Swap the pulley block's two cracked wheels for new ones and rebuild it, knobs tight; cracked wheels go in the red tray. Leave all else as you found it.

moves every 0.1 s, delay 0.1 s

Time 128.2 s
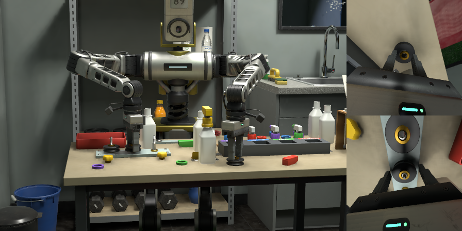C510 R462615745500600500467500595074e408540787 L552615711500600500444500417040e577542777

R500480500 L500481500
R500474500 L500475500
R500470500 L500471500
R499471501 L500473500500500499540
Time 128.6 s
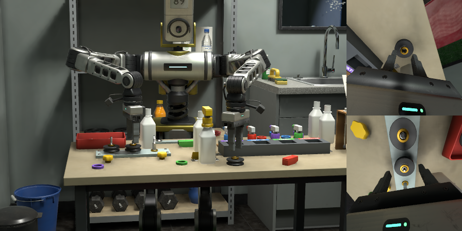C510 R462606745500600500467500595074e407536788 L552606711500600500444500417040e578538777

R494474501
R486480501 L500500500
R474487502 L500512500e498503499
R464492504 L500518500e498504500
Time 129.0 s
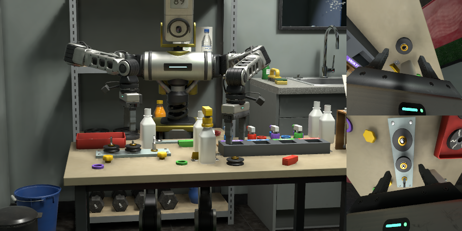C510 R458596745500600500467500595074e404532791 L552602711500600500444500417080e578535778

R460498504 L499517500e499508499
R462502504 L500513500e500508499
R469503503 L501507500e500503499
R476503503
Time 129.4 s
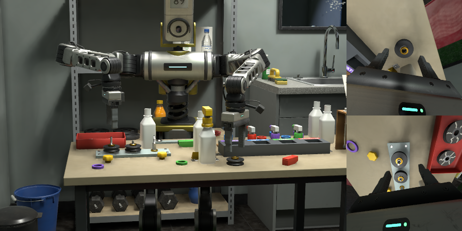C510 R442595747500600500467500595074e395533800 L552609711501600500444500417080e577538777

R487503501 L500501500
R495502500
hold
hold
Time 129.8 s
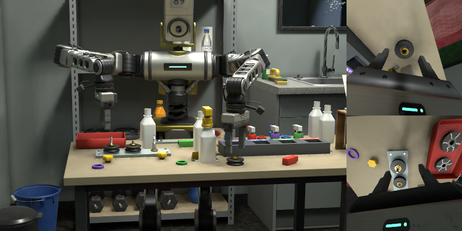C510 R437596747500600500467500595074e391534803 L552609711501600500444500417080e577538777

L500504500
L500509500
L501516500
L500519499
L500518500
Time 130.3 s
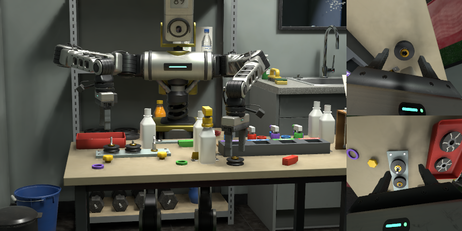C510 R437596747500600500467500595074e391534803 L552613711501600500444500417080e577540777

L500514500
L501509500
L500505500
L500503500
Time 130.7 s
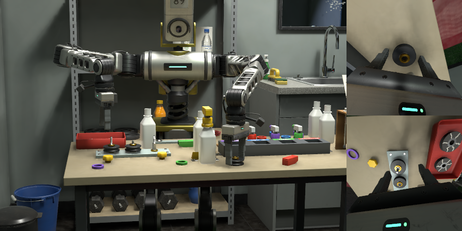C510 R437596747500600500467500595074e391534803 L552619711501600500444500417080e576544776

hold
L500500500
L500499500500500500460
L500500500500500500460
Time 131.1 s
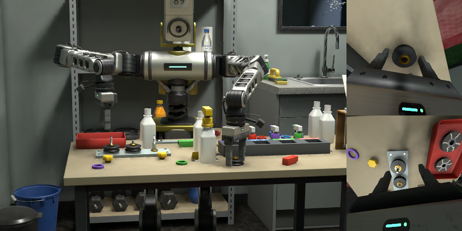C510 R437596747500600500467500595074e391534803 L552620711501600500444500417080e576544776

L500500500500500501460
L500500500500500501490
L500500500500500500490
L500500500500500500490
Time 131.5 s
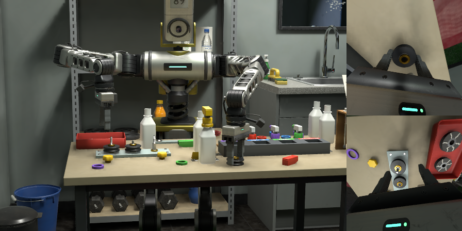C510 R437596747500600500467500595074e391534803 L552620711500600500444500417059e576544776

hold
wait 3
L500494500
L500487500
L500476500
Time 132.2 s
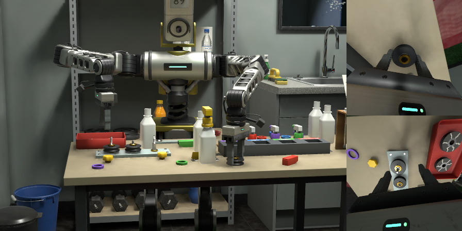C510 R437596747500600500467500595074e391534803 L552619711500600500444500417059e577544776

L500468500
L500462500
L500460500
L499459500
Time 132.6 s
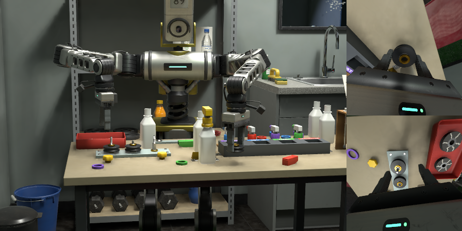C510 R437596747500600500467500595074e391534803 L552606711500600500444500417059e578537777

L499458500
L500458500
L500459500
L500461500
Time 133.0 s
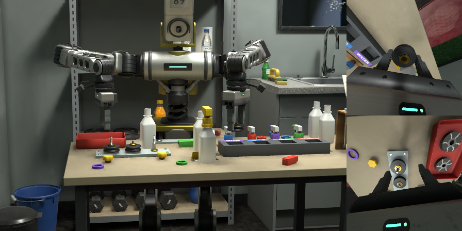C510 R437596747500600500467500595074e391534803 L552588711500600500444500417059e578529779

L499464502
L499473513501499499500
L498481526500498499500
L496487539500498500500e533475522
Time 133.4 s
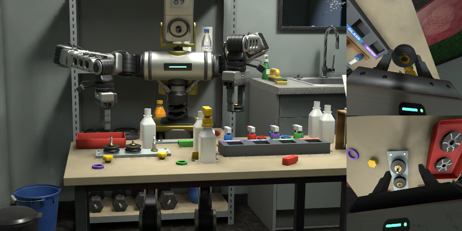C510 R437596747500600500467500595074e391534803 L552573714500600500444500417059e577522781

L493489548500498501500
L489491552501498501500
L485493552501498500500
L480494551501497500500
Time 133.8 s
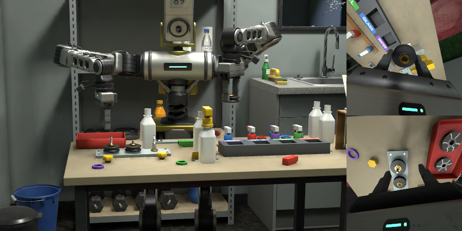C510 R437596747500600500467500595074e391534803 L549568733500600499447500416059e591512791

L474495548
L467495543501498500500
L460496536501498500500e484484502
R500500500 L453497526500498500500e472485496
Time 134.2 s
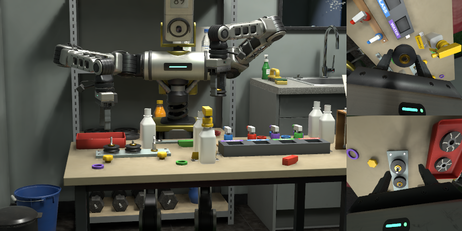C510 R437596747500600500467500595074e391534803 L538566753500600500449500414059e595506797

L449499516500498501500e464489490
L447500505501498501500
L446501496501498501500
L447502488500498500500
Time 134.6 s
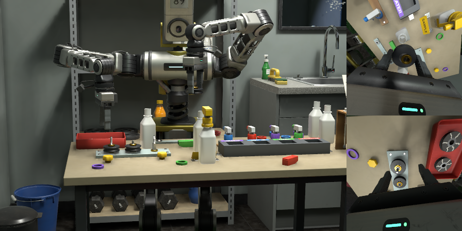C510 R437596747500600500467500595074e391534803 L516565761500600500452500412059e580501793

R500500500 L448502484499498500500
L450504480499498500500
L454506478499498501500
L463508480500498501500
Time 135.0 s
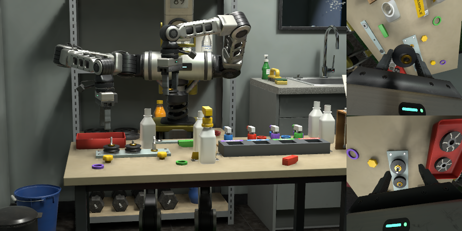C510 R437596747500600500467500595074e391534803 L494566754501600501455501411059e557505787

L473510484500498501500
L487514490
L497518496499499500500
L501525499
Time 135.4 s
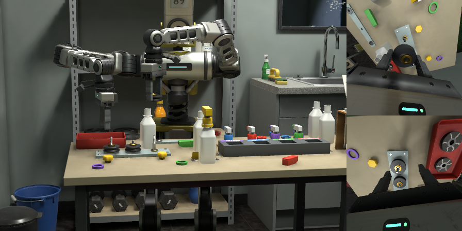C510 R437596747500600500467500595074e391534803 L481571748500600501457501410059e543512785

L500532500
L500537500
L501538500
L500534500
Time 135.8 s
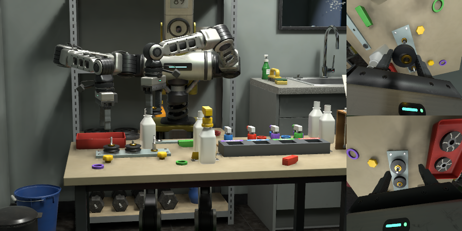C510 R437596747500600500467500595074e391534803 L482584748500600500458500409059e543517782

L500530500
L500523500
L500516500
L500509500
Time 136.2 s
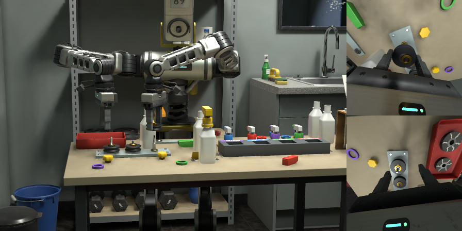C510 R437596747500600500467500595074e391534803 L482598748500600500458500409059e543523780

L500505500
hold
hold
hold
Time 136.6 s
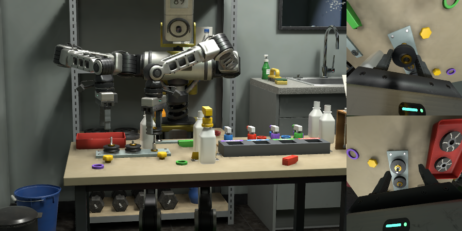C510 R437596747500600500467500595074e391534803 L482600748500600500458500409059e543524780

L501501502
L501503503
L501508501
L500512500
L500514500
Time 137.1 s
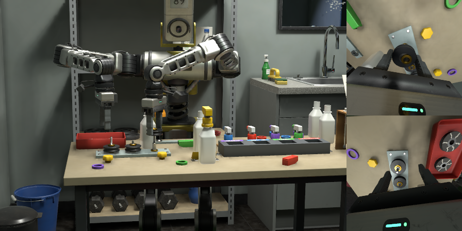C510 R437596747500600500467500595074e391534803 L482602748500600500458500409059e543525779

L500514500
L500510500
L500505500
hold
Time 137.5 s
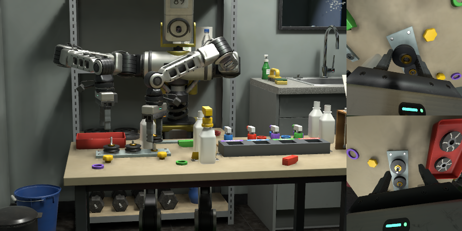C510 R437596747500600500467500595074e391534803 L482608748500600500458500409059e542528779

hold
L500500500
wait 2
L499500499
L499500498
L499500497
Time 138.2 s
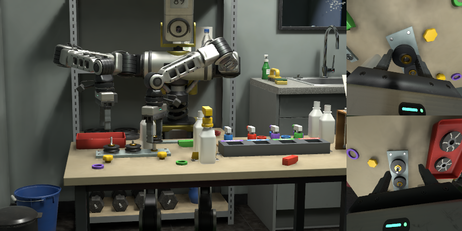C510 R437596747500600500467500595074e391534803 L482608748500600500458500409059e542528779

L499500497
hold
L500500500
L501500501
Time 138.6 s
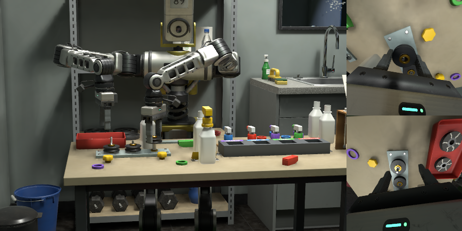C510 R437596747500600500467500595074e391534803 L481608747500600500458500409059e541529779

L501500502
hold
hold
hold
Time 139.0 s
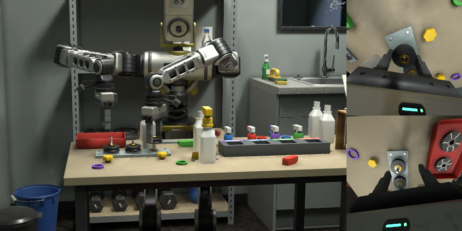C510 R437596747500600500467500595074e391534803 L482608748500600500458500409059e542528779

L500501500
L500504500
L500508500
L500512500
L500512500
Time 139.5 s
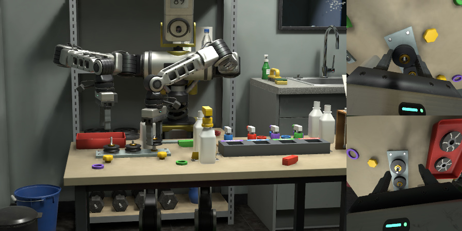C510 R437596747500600500467500595074e391534803 L482611748500600500458500409059e541529778

L500511500
L500507500
L500504500500500500515
hold
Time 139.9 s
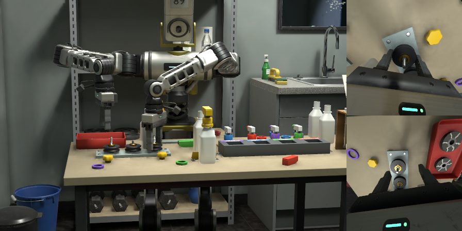C510 R437596747500600500467500595074e391534803 L482615748500600500458500409059e541532778

hold
hold
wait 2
L500494500
L500487500
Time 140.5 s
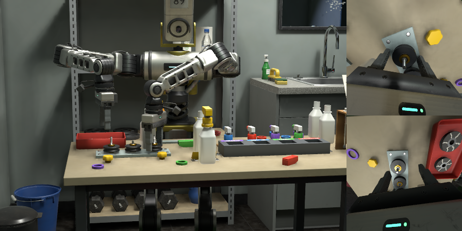C510 R437596747500600500467500595074e391534803 L482615748500600500458500409074e541532778

L500477500
L500470500
L500464500
L500461501
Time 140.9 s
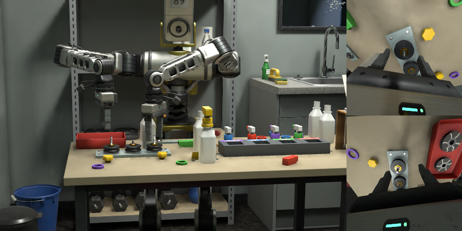C510 R437596747500600500467500595074e391534803 L482604748500600500458500409074e542527779

L500460500
L500460500
L500460500
L500459500
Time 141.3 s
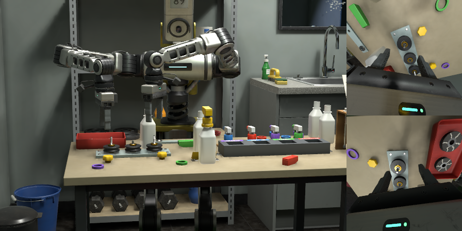C510 R437596747500600500467500595074e391534803 L482587748500600500458500409074e544519781

L500460500
L500460500
L500462500
L502466501500501500482
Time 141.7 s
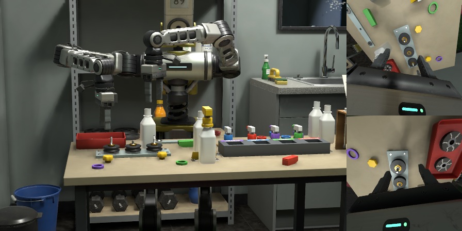C510 R437596747500600500467500595074e391534803 L482569748500600500458500409074e544512785

L510476506500504500500e509484508
R502500500500500500478 L521486511500507500500e524483506
R509499497500501500500 L533495516500508500500
R519499493500502500500e512494488 L541501518500508500500
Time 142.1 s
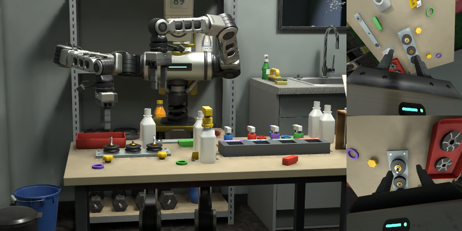C510 R437596747500600500468500595052e391534803 L488560751500600500451500413056e548506788

R532500490500502500500 L546505517500508500500
R542499489499502500500 L547507514500509500500
R548499490500502500500 L548509509501509500500
R550499492500503500500 L548511504501508499500
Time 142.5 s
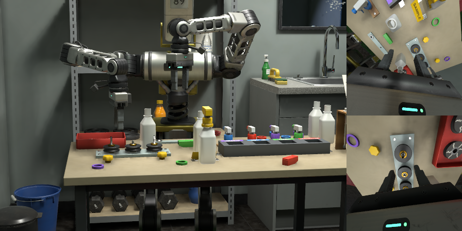C510 R452595743500600500471500596052e400532795 L508562758500600499441499420056e570502790

R552499495 L548513499500508499500
R552499499500502499500e536495480 L547515495500508500500
R552500506500503499500 L546517491500508500500
R550500512499503500500 L544520488500509499500
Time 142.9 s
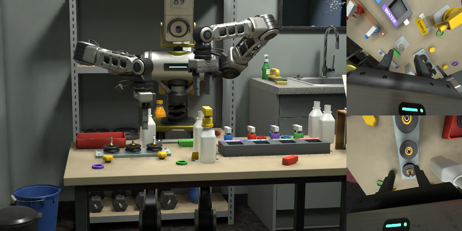C510 R475595742500600500474500597052e415530785 L528568757499600500431499427056e588506794

R547500521500502500500 L540522485500509499500
R542500529500502500500 L535524485501508500500
R536501536500502500500 L525525488500508500500
R529502542500502499500 L515524492500508500500
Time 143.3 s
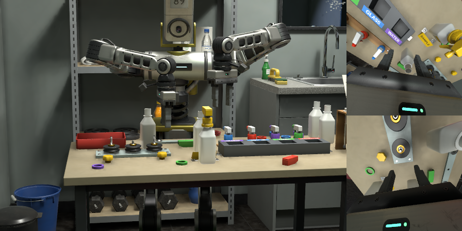C510 R494595752500600500478500598052e428529780 L545578751500600501422500437056e600514796

R522502547500502499500e509492500 L506520496
R516503549500503500500e508490501 L502517499e499503498
R511504551e507491501 L500519500
R506505552501502500500e506493501 L499521500
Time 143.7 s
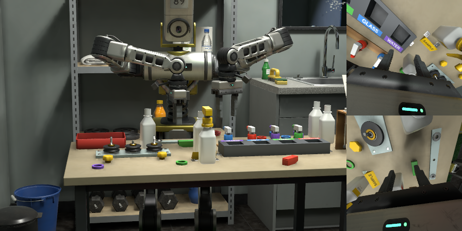C510 R503596773500600499481501598052e433525780 L548587750500600500419500441056e602518795

R503506551501503500500e507495500 L499520500
R501507548500503500500e509495500 L500514500
R499510539500502500500e509497499 L500509500
R499513528501502500500e509501498 L500506500
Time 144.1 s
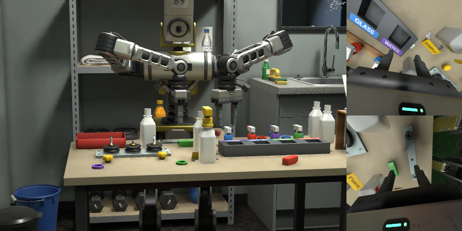C510 R504599794500600499485501599052e436522780 L547594750500600500419500441056e602521794

R500518514
R500522504
R500520500
R500515500
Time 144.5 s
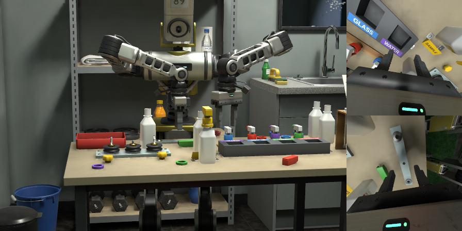C510 R504607800500600500486500599052e440525779 L547595750500600500419500441056e602521793

R500509500
R500504499
hold
R500500500
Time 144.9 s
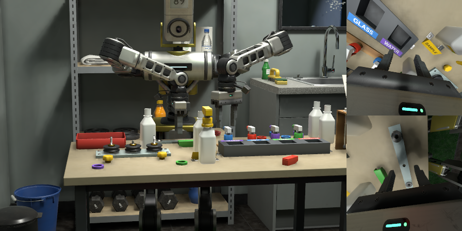C510 R504611800500600500486500599052e441528778 L547595750500600500419500441056e602521793

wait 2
R500504500
R500509500
R500515500
R500518499
